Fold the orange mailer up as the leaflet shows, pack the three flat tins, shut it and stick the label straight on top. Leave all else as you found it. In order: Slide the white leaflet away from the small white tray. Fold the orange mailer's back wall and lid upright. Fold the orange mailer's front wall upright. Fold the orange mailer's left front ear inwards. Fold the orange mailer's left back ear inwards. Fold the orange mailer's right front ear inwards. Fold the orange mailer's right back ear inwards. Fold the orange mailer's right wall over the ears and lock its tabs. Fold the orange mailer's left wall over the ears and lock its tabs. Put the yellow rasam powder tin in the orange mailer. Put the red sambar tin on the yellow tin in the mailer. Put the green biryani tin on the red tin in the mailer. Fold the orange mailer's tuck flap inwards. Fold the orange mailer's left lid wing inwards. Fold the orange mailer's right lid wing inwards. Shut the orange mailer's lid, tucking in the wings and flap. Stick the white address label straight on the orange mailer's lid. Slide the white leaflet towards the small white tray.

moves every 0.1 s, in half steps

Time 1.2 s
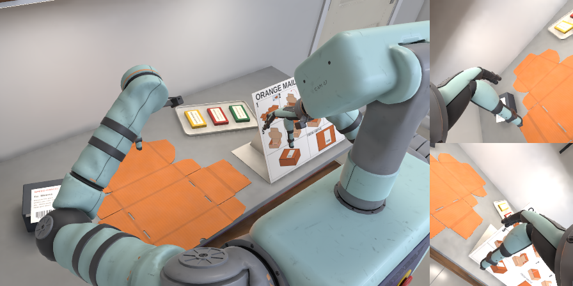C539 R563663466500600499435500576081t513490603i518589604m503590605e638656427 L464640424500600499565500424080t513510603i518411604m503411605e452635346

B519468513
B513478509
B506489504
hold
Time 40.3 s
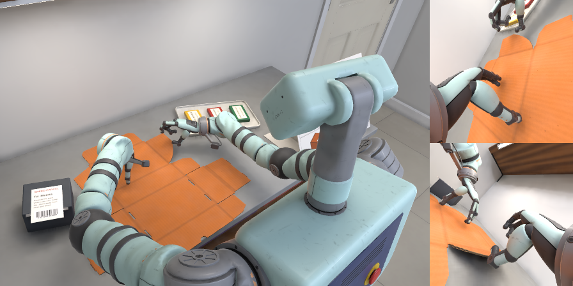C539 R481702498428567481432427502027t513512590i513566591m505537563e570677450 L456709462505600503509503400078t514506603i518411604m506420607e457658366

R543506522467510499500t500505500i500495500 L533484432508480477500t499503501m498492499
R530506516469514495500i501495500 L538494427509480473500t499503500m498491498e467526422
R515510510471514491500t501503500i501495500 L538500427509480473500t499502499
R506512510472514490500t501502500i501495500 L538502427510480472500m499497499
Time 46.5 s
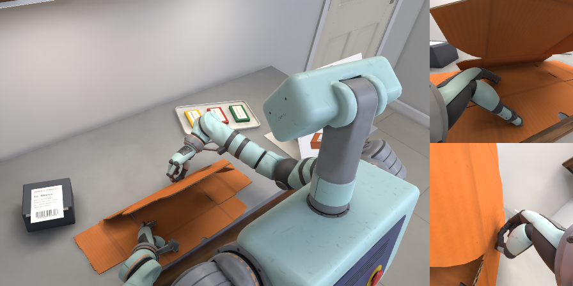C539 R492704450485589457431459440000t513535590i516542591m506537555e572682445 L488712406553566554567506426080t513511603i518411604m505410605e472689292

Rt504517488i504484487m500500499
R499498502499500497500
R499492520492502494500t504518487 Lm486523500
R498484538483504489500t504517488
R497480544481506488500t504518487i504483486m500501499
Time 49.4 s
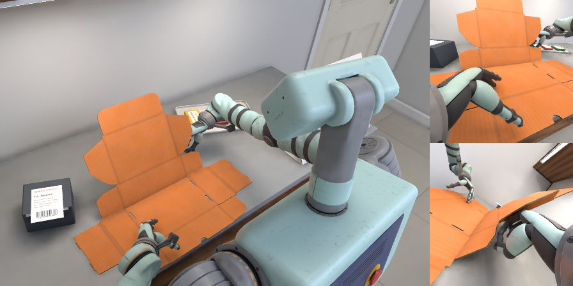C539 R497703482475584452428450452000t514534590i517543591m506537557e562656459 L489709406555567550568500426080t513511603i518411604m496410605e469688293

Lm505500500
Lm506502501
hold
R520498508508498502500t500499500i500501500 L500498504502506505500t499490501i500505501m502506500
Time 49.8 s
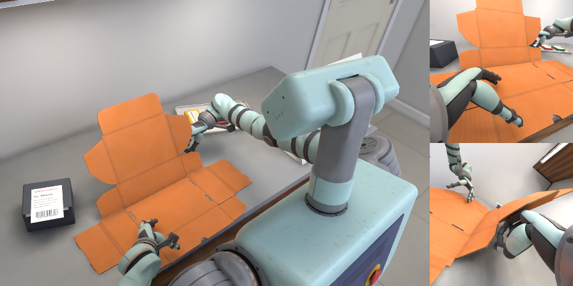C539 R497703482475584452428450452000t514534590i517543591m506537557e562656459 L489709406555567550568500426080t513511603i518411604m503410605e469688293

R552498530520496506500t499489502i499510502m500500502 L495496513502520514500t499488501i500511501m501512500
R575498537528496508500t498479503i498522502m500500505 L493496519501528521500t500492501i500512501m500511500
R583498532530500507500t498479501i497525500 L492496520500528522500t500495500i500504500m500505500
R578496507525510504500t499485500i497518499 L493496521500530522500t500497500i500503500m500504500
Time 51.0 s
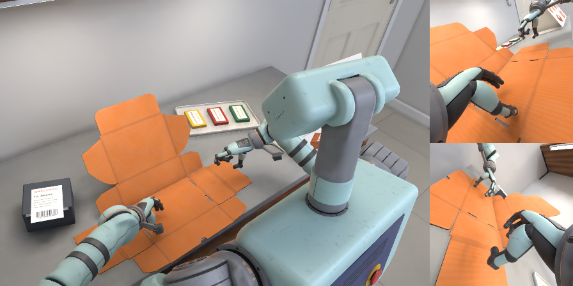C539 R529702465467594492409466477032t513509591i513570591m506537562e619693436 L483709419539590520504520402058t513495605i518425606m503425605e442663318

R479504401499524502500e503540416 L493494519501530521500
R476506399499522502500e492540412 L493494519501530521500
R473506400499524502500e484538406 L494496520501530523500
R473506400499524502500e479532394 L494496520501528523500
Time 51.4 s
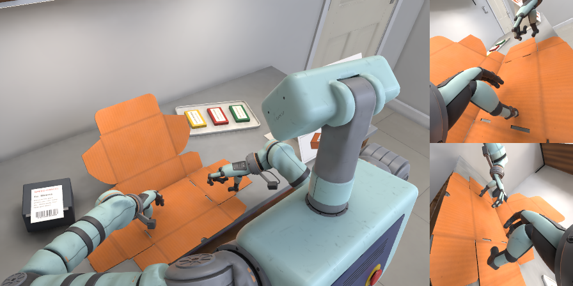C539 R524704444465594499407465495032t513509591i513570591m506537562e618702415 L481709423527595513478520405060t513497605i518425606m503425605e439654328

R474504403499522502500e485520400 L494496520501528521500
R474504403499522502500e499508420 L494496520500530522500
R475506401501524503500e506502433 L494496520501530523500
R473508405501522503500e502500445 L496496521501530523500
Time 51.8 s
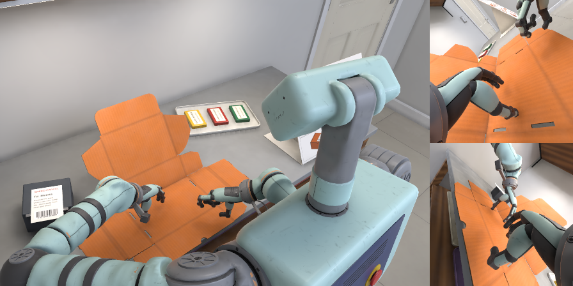C539 R518705422464593505408464512032t513509591i513570591m506537562e617704395 L478709428513599510454515412060t513497605i518425606m503425605e439650337

R470508410501518503500e494500459 L495496518500530522500
R463512420500512500500e484500478 L495496518501528521500
R454518433500506500500e470504502 L494496520502528522500
R461516455e472506515 L495502518501528523500
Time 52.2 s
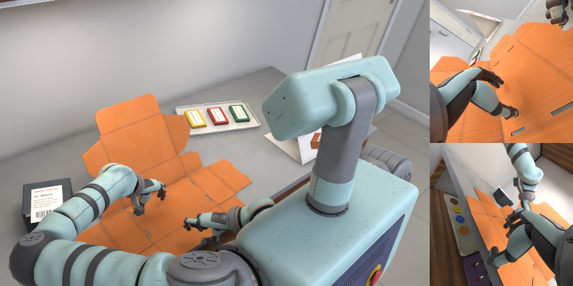C539 R509709404464593509410463522032t513509591i513570591m506537562e613704389 L476709432498600509433506426060t513497605i518425606m503425605e441648344

R482506482 L495510518501528521500
L497518514501520516500
L500524504
R503498499 L503520499
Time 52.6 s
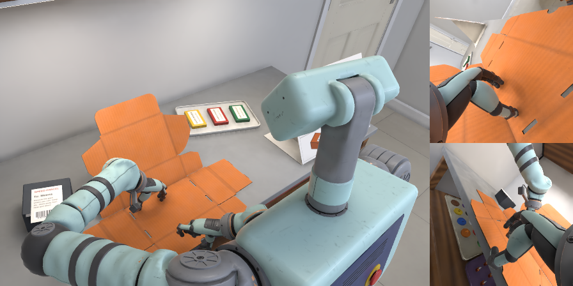C539 R506710402464593509410463522032t513509591i513570591m506537562e611705391 L475712435489599511423499436059t513497605i517425606m503425605e443650349

hold
Li501498500
L498518499
Li502498500
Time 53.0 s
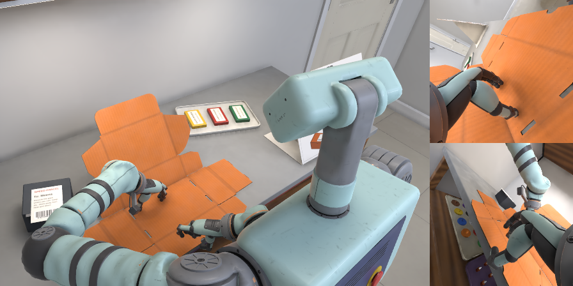C539 R506710401464593509410463521032t513509591i513570591m506537562e611705391 L475712435490599512423500436059t513497605i516425605m503425605e443651349

Li502498500
hold
R502498505 Li503498500
hold
R500496504
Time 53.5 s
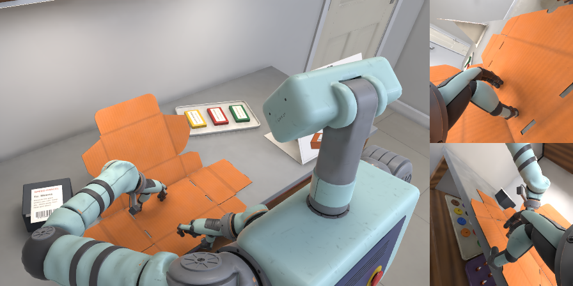C539 R506710402464593509410463522032t513509591i513570591m506537562e611705391 L475712435490599512423500436060t513497605i517425605m503425605e443651349

hold
hold
R497512501e503500520
R495526502e506500539 Lt499500499
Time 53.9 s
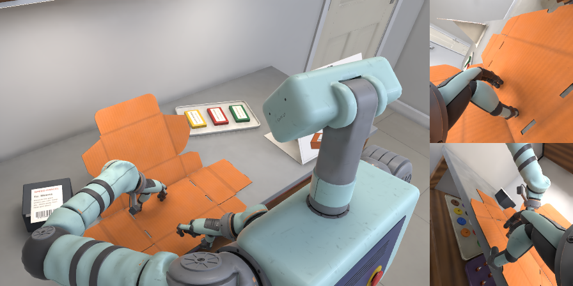C539 R506711402464593509410463522032t513509591i513570591m506537562e611705393 L475712435490599512423500436060t513497605i517425605m503425605e443651349

R495528502e505500543 Li503498501
R495526502e502500539
R492514507e497500528 Li503497501
R493502510e492500516 Lt500500501
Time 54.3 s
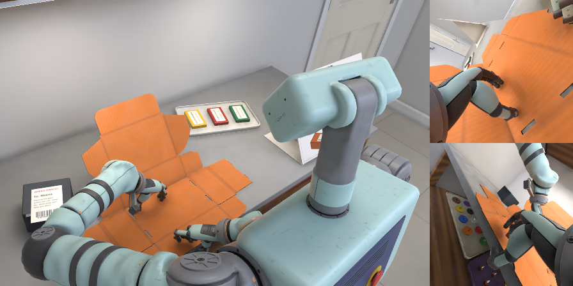C539 R504717403464593509410463522032t513509591i513570591m506537562e612705401 L475712435490599513423501436060t512497604i518425605m503425605e443651349

R493498510
R493496510
R496490507501500503500
R500486504500500504500
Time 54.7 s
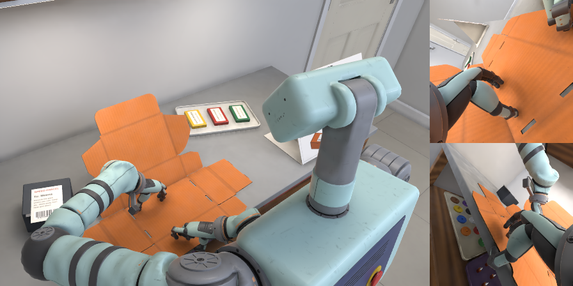C539 R503716404463593509410462521032t513509591i513570591m506537562e610705403 L475712435490599513423501436060t512497605i518425606m503425605e443651349

R501484503500500504500
R501482503502500505500 Lt500498500i501501500m500501500
R499476506503500508500 Lt500494500i500504500m500503500
R496468512502500513500t499501499 Lt501489500i500508500m500504500
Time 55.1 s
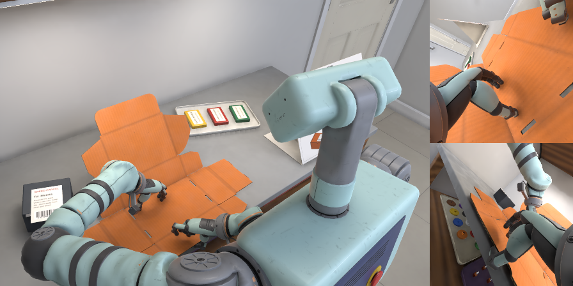C539 R502712405459591510412458521033t514508592i513570591m506537562e611705403 L475712435490599513423501436058t512496605i517425605m503425605e443651349

R494464515502496517500t498501499e505498512 Lt501490500i500506501
R492464516506492519500t497502499e509496523 Lt501494500i501504501m500500499
R489466517504488518500 Lt501499500i501502501m500499500
R485468519502486514500 Lt501502500i501501500m500498500
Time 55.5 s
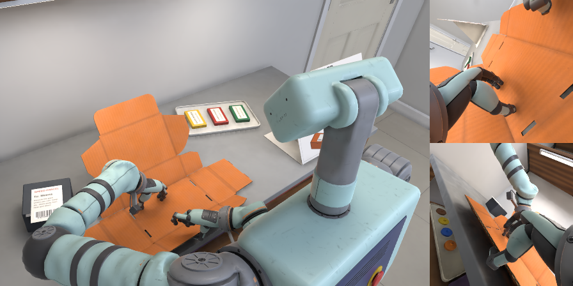C539 R500705408446584510418446515033t514508591i513570591m506537562e612704408 L476712435490599512423500436050t512490605i516426605m503427605e443651349

R478472525500480504500t497502498 Lt501503500m500498500
R470476527500472496500t497503498 Lt501504500i501500500
R467484528501470494500t496502499
R465490529501470494500 Lt501505500m500499500
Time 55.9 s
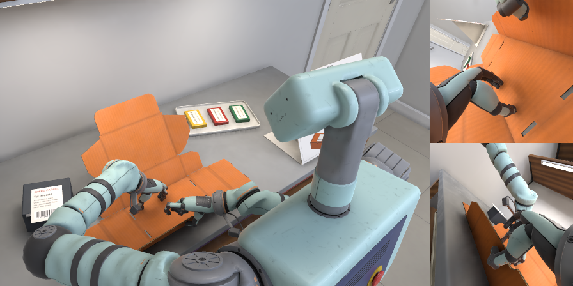C539 R495700412445584500416445500031t513510591i513570591m506537562e606699428 L476712435490599512423500436052t512491605i516427605m503426605e443651349

R462496530499470493500t497501499 Li501499501
R460504533499472493500
R465510533501478494500
R472510528502484496500
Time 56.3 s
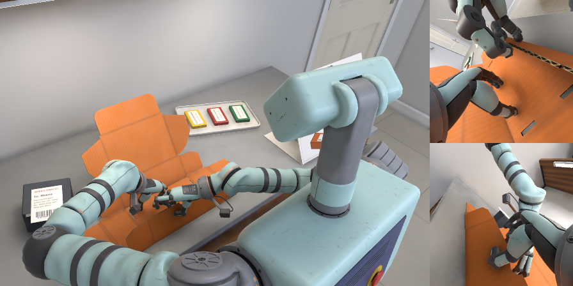C539 R487701418451586490415450483031t512510591i513570591m506537562e597686448 L476712435490599512423500436056t513495605i516426605m503425605e443651349

R484506518t498500499
R495502509500496500500
Li501499500
Rt498499500
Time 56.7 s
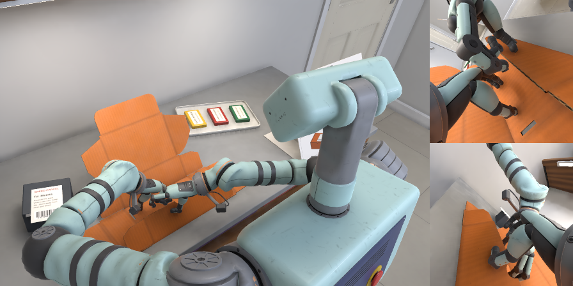C539 R485702420451587488416450480030t512511590i513570591m506537562e595683452 L476712435490599512423500436057t513495605i516426605m503425605e443651349

Rt499498500
R503500504500502500500
R529494506500510500500
R556488509500520500500
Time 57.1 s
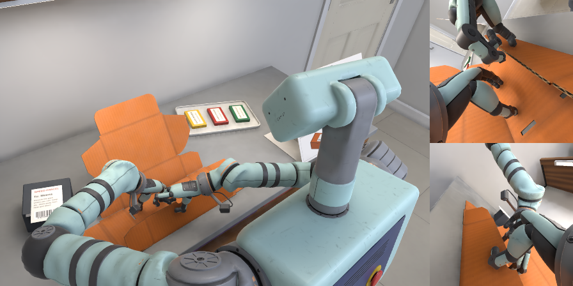C539 R489701421451586491415450484031t512510591i513570591m506537562e598685450 L475712435490599512423500436057t513495605i517425605m503425605e443650349

R567490519500524500500t499498500
R568494529500524500500
R566498537500522500500
R565502543501522498500t500500499
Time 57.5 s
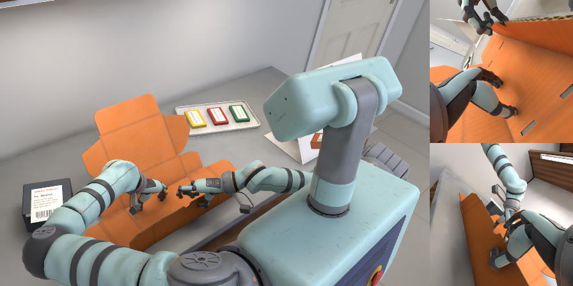C539 R504700428450586499414450500033t512508591i513570591m506537562e615689443 L476712435490599512423500436057t513495605i516426605m503425605e443651349

R561502548501520498500
R554502544500516500500
R531502527500510500500
R509500509
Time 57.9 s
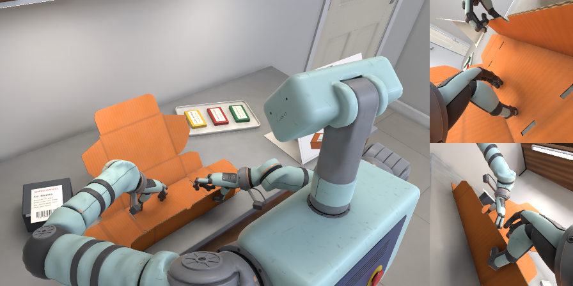C539 R513700435450586504414450508032t513509591i513570591m506537562e627687440 L476712435490599512423500436057t513495605i516426605m503425605e443651349

Lt500501500
hold
R499500502501500498500t500498502i500503504
R499500502498500486500t502491508i500508510
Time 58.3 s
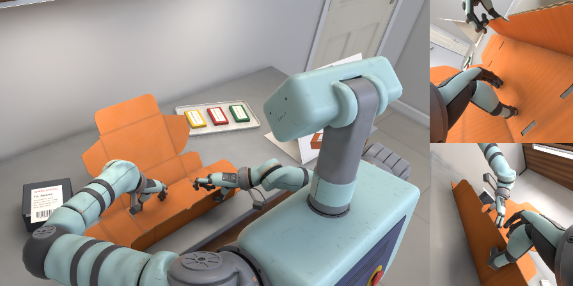C539 R514700435452588505413452508034t513508592i513572594m506537562e627687440 L476712435490599512423500436057t513495605i516426605m503425605e443651349

R499500502497500471500t500486513i500513514
R495500502497500467500t498483509i500515508
R493500501497500467500t497490504
R491500500498500465500t502496500
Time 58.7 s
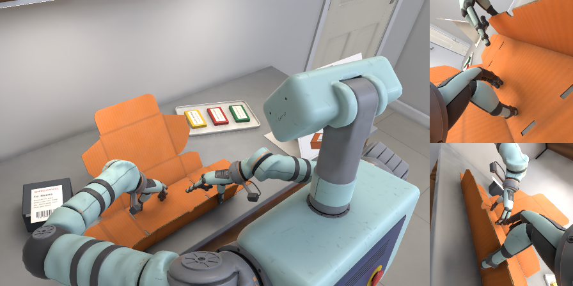C539 R513701435475597503404475510060t512490603i512589604m506537562e618683448 L476712435490599512423500436057t513495605i516426605m503425605e443651349

R490502502496500464500t501500500
R490502502495498466500
R490502502497498467500t499501500
R490504502497500467500
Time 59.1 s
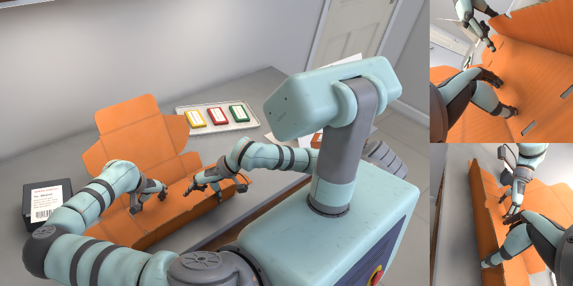C539 R512703435501600500400501509060t514490603i512589604m506537562e604678456 L476712435490599512423500436057t513495605i516426605m503425605e443650349

R491506500495500466500t499502500
R491506500495500466500t499502500
R493506501498500465500t499502500
R496506498498500465500t499502500
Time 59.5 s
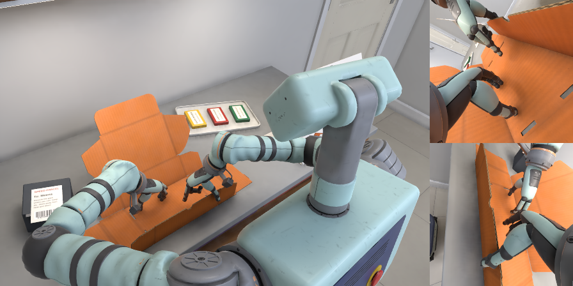C539 R512704435527596498404527509058t513492603i512589604m506537562e591672461 L476712435490599512423500436057t513495605i516426605m503425605e443650349

R498508495497500467500t500502500
R498510495495500466500t500503500
R497510496496500469500 L497514496
R498512499499500481500t500503501 L498498487
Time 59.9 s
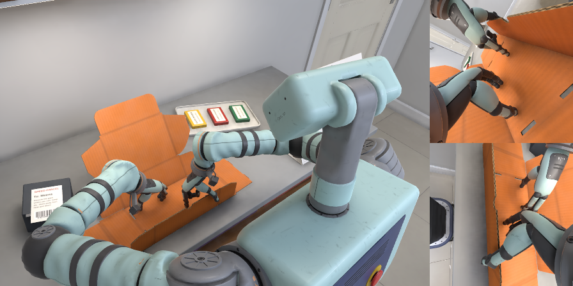C539 R512707434549587495413549508056t514494603i512589604m506537562e579665462 L475712435490599512423500436058t513495605i516424605m503425605e443650349

R500514500t500503501 L499478479
R504512500t500502501 L502460479t500502499m500499500
R507512499t500501500 L502456479t500502500
Ri501503499 L502472488t500501500
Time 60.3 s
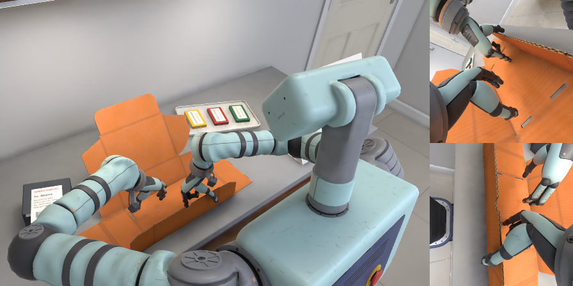C539 R512707434548588496413548508055t514494603i512587604m506537562e579665462 L475705430488599511423498436060t512497604i517425605m503424605e440645345

Rt500499499
Ri502503499
Ri502504499
Ri502505498
Ri502506498 L501498498
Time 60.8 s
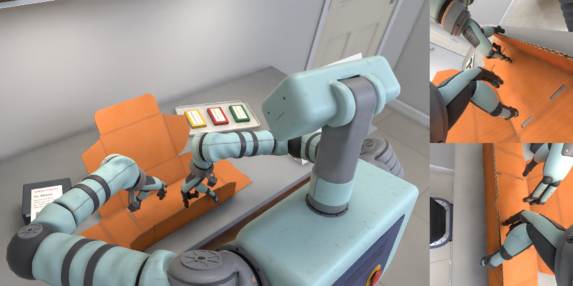C539 R512707434548588496413548508056t514493602i512587605m506537562e579666462 L475705430488599511423498436060t512497605i517425605m503424605e440645345

hold
Ri502506498 L501496498
Ri502506498
hold
Ri503507497
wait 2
Ri502508497
hold
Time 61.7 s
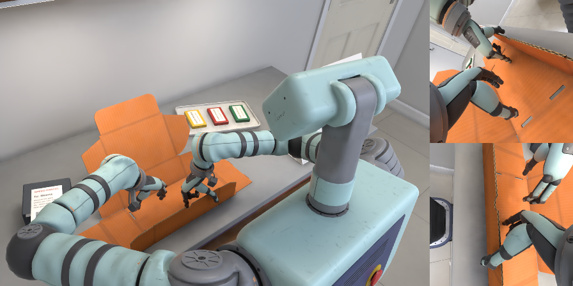C539 R512707434548588496413548509057t514493602i513587604m506537562e579666462 L475704430488599511423498436060t512497605i517425605m503424605e440644344

hold
Ri502508497
Rt499501500i502509497
hold
hold
hold
Ri503509496
hold
hold
Ri503510496
L500498500
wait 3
Ri503510495
hold
hold
Ri502511495
hold
Rt498501500
hold
hold
Ri502512495
Rt499500500
hold
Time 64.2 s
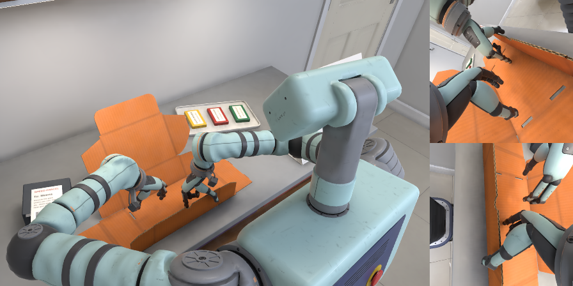C539 R512707434548588496413548509057t513494602i513589604m506537562e579666462 L476704430488599511423498436060t512497605i517425605m503424605e440645345

hold
hold
hold
hold
hold
hold
Ri503512494
hold
Rt500501500
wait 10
Ri503513494
hold
hold
Ri502513494
hold
hold
hold
hold
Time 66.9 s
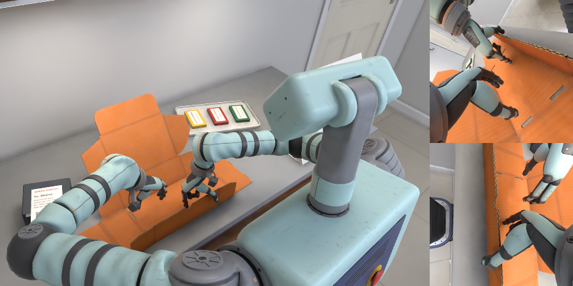C539 R512707434548588496413548509056t514494602i513589604m506537562e579666462 L476704430488599511423498436060t512497605i517425605m503424605e440645345

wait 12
Li500499500
Lt500502500i499497500m500507499
Ri502513494 Lt500506500i498492500m500522490
Lt500511499i496489499m501536471
Lt500511499i496490499m502530465
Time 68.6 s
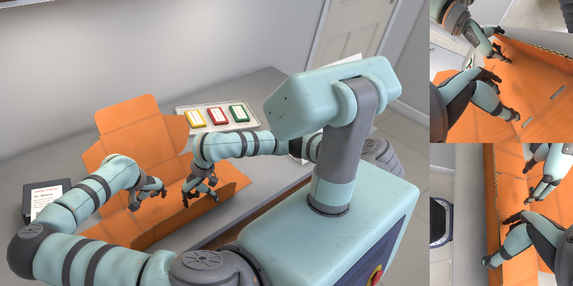C539 R512707434548588496413548509056t514494602i513589604m506537562e579666462 L476704430488599511423498436058t512505604i514415605m504455586e440645345

Ri502513493 Lm501516473
Ri502512493
Ri502512494 Lm500502494
Lm500500495
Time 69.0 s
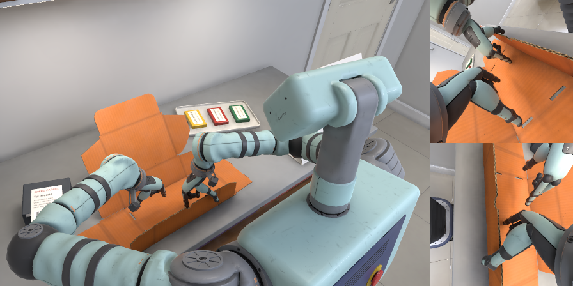C539 R512707434548588496413548509056t514494602i513589604m506537562e579666462 L476704430488599511423498436059t512510603i513413604m505464566e440645345

hold
hold
hold
hold
hold
Ri503512494
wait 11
Ri503513494
Ri502513494 Le505528494
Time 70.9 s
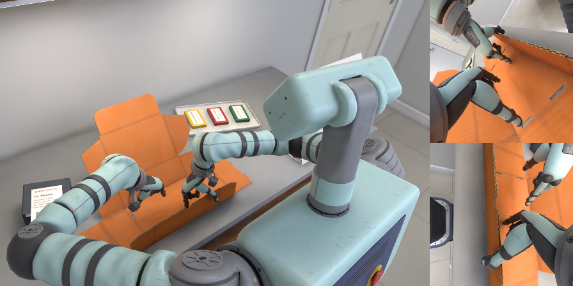C539 R512707434548588496413548509056t514494602i513589604m506537562e579666462 L476704430488599511423498436059t512510603i513413604m505463563e440645345

Le515562488
Le523576487
Le530578491
Le537578494
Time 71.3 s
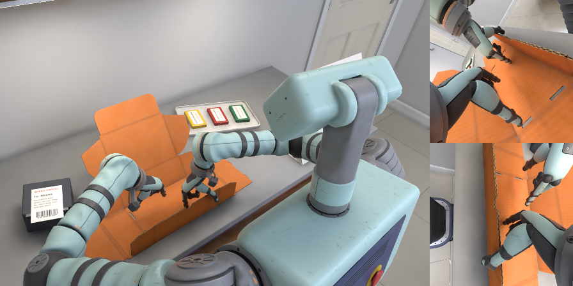C539 R512707434548588496413548509057t514494602i513589604m506537562e579666462 L476704430489599510423498436059t512510603i513413604m505463563e444660342

Le543576500
Le550574504
Le540552505
hold
